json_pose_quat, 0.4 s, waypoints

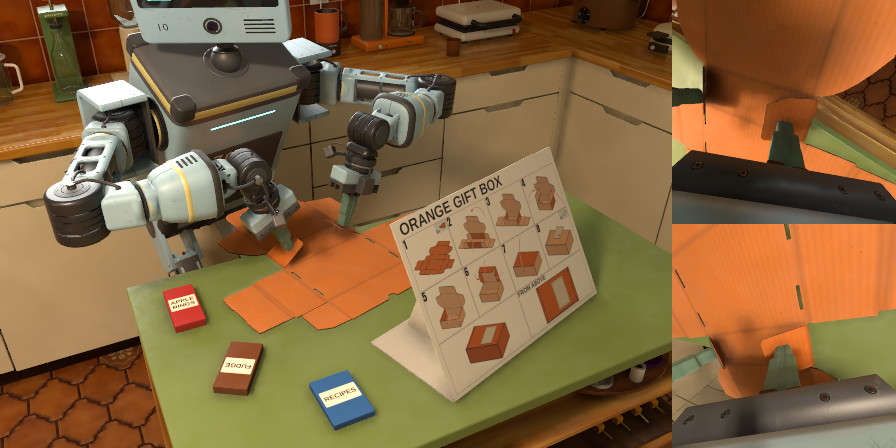R 411 -67 41, 0 35 -94, -1 -94 -35, 0. L 411 90 38, 0 -35 -94, 0 94 -35, 0. Base. Camera 1363 -688 762, -67 53 -51, 63 77 -2
{"right": {"position": [0.411, -0.067, 0.041], "rotation": [0.180, -0.984, 0.004, 0.001], "gripper": 0.000}, "left": {"position": [0.411, 0.090, 0.038], "rotation": [0.002, -0.001, -0.984, 0.176], "gripper": 0.000}, "base": [0.000, 0.000, 0.000]}

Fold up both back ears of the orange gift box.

{"right": {"position": [0.411, -0.056, 0.020], "rotation": [0.194, -0.981, 0.004, 0.001]}, "left": {"position": [0.411, 0.079, 0.017], "rotation": [0.000, -0.001, -0.982, 0.189]}}
